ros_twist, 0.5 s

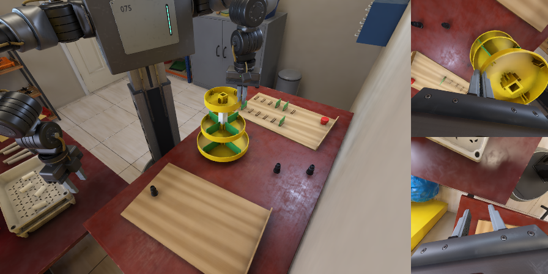R 385 -405 140, 0 0 -100, -81 59 0, 40. L 431 202 260, 0 0 -100, -73 -68 0, 4. Base. Camera 938 -217 679, -65 34 -68, 50 87 -5

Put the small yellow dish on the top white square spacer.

right_twist: {linear: {x: 0.000, y: 0.000, z: 0.000}, angular: {x: 0.00, y: 0.00, z: 0.00}}
right_gripper: {position: 0.040}
left_twist: {linear: {x: 0.000, y: 0.001, z: -0.051}, angular: {x: 0.00, y: 0.00, z: 0.00}}
left_gripper: {position: 0.000}
cmd_vel: {linear: {x: 0.000, y: 0.000}, angular: {z: 0.000}}
